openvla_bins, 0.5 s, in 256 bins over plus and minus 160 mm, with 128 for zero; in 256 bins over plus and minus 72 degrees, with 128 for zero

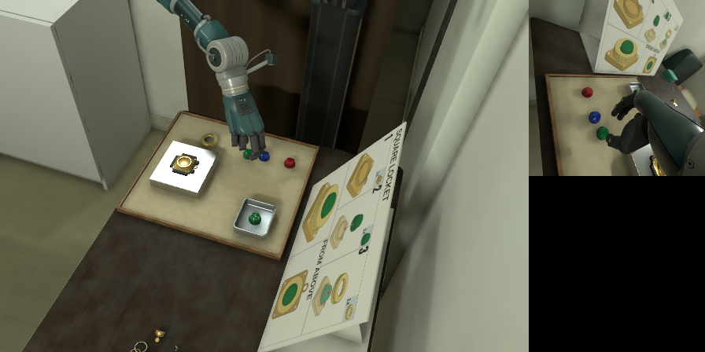R -34 -71 1163, -5 64 76, 42 71 -57, 34, tips 14 23 124, 24 71 126, 7 71 125, -10 40 66, -21 39 60. Base. Camera 901, 4 -64 -77

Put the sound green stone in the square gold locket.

126 123 133 128 128 128 90 128 128 128 128 128 128 128 128 128 128 128 128 128 128 128 128 128 128
